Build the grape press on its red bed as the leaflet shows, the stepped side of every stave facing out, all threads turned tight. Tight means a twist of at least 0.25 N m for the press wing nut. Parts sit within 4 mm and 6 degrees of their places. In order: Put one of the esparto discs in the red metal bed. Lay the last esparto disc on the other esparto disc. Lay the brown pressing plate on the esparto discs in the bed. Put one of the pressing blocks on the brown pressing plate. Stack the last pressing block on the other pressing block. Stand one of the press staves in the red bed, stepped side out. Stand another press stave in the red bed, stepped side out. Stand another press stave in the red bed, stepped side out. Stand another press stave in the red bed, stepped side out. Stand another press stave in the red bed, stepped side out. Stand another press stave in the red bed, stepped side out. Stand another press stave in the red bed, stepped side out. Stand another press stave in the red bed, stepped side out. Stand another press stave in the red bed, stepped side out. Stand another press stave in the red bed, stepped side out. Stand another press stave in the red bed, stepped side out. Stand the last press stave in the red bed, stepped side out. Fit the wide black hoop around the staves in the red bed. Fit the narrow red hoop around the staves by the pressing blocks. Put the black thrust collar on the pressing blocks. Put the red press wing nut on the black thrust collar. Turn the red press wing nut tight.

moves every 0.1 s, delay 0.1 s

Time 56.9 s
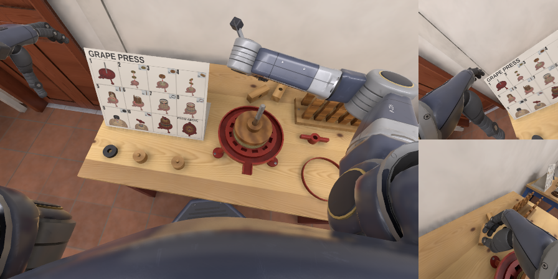C565 R541622372486591540594500534006t515537624i524559626m506558625r490540566l479539560e592578310 L408582338503599517487517402096t515528613i521378614m504378615r487378611l472383592e381588251 E495565

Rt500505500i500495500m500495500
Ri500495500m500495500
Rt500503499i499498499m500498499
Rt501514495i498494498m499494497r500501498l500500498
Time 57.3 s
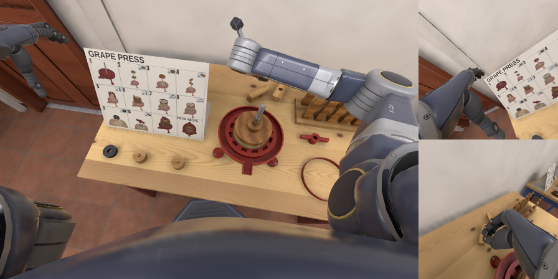C565 R541622372486591539594500534000t515542625i524553625m506552626r490540566l479539560e592578310 L408582338503599517487517402096t515528613i521378614m504378615r487378611l472383592e381588251 E495565

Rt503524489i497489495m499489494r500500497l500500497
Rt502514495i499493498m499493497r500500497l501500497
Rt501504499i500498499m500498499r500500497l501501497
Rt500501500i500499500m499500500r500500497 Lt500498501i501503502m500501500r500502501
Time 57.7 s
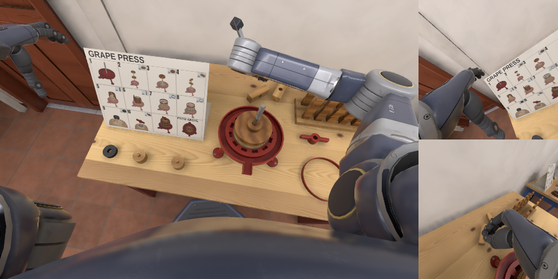C565 R541622372486591539594500534000t515545624i524552625m506551625r490540563l479539557e592578309 L408582338503599517487517402096t515528613i521378614m504378615r487378611l472383592e381588250 E495565

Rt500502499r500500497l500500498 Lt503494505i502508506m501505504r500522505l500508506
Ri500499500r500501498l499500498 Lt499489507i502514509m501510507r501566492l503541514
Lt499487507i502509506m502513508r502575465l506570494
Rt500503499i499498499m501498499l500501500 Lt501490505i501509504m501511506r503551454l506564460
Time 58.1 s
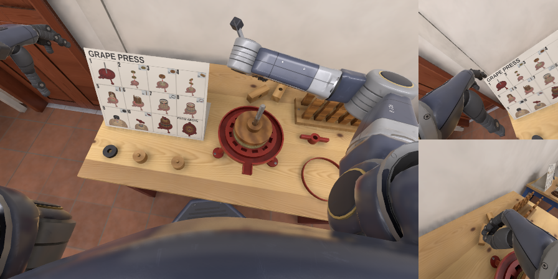C565 R541622372486591539594500534000t515544624i524553626m505552625r490541560l478540554e592578309 L408582338503599517487517402096t515520619i523388621m505385621r487428612l474413607e381588251 E495565

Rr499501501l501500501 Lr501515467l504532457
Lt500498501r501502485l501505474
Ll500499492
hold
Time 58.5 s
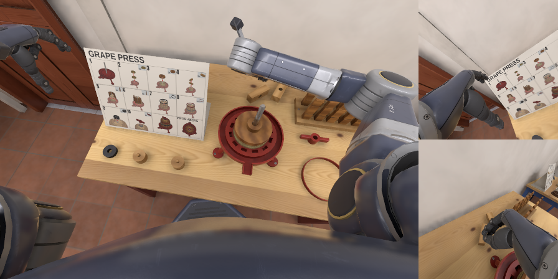C565 R541622372486591539594500534000t515544624i523553625m507552625r490542561l479540555e592578310 L408582338503599517487517402096t516513623i523394624m506394625r490459568l478461562e381588251 E495565

R502500499500498500500 Lr500500498l501500498
R505503501499492498500t500500499i500500499m499500500r500499501l500500501 Lr500500499
R508507504498485497500t500495500i500503500m499504500r500498503l500499502
R512511507496479496500t500487500i501510500m500511500r500498504l500499504
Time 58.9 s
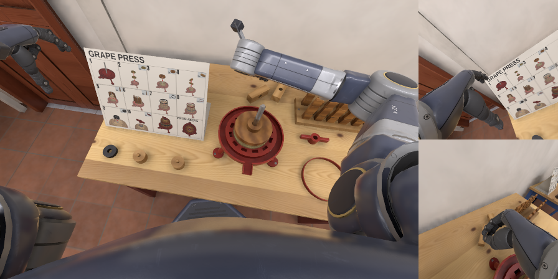C565 R542623373485592537591498541000t515543624i523553625m506552625r490541561l479540556e594578308 L408582338503599517487517402096t515513623i523394624m506394625r490460566l479461560e381588250 E495565

R514514508495474496500t500493501i500505500m500506500e525491483
R515515508495472496500t500488500i500510500m500511500r500500502e524488483
R514515508495471495500t500495500i500505500m500505500e521489484
R514515509495471495500t500488500i500512500m500512500r500501501e517490486
